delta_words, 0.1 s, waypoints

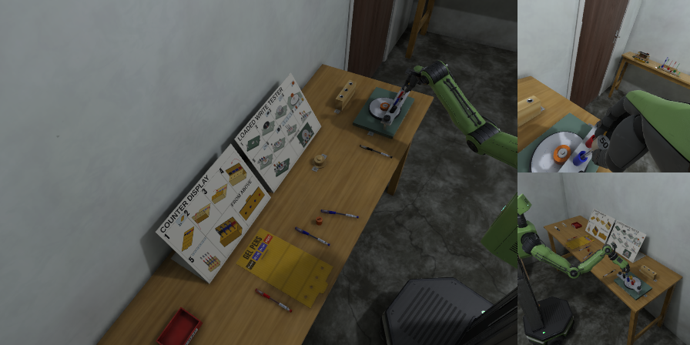R 496 1090 1193, -25 95 16, 36 -6 93, 16, tips 15 31 124, 24 61 125, 6 62 125, -10 43 56. Base. Camera 1294, -9 80 59, 99 11 0

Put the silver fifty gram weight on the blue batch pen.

R right 11 down 6 away 10 tipnear 1 cw 2 close 15t502517495i499492497m500491496r500499501 B500500500
